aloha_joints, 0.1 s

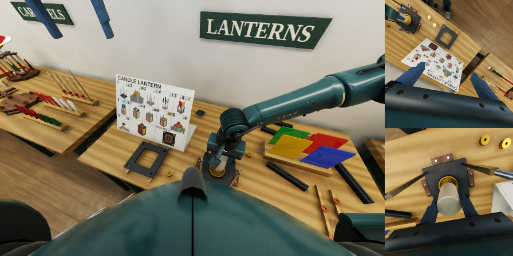R joints 102 31 -120 125 -99 66 -66, 343 -107 123, 6 -2 -100, 34 94 0, 49. L joints 147 34 -128 77 -47 101 -148, 462 250 492, 0 0 -100, 0 100 0, 110. Torso joints 500. Base. Head 0 49. Camera 108 0 565, 66 0 -75, 0 -100 0
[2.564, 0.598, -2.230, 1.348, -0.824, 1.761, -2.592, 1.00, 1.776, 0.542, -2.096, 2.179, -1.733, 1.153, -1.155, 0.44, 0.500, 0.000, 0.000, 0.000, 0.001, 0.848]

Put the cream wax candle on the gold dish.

[2.564, 0.599, -2.230, 1.349, -0.824, 1.761, -2.591, 1.00, 1.750, 0.534, -2.110, 2.168, -1.767, 1.141, -1.145, 0.35, 0.500, 0.000, 0.000, 0.000, 0.001, 0.847]
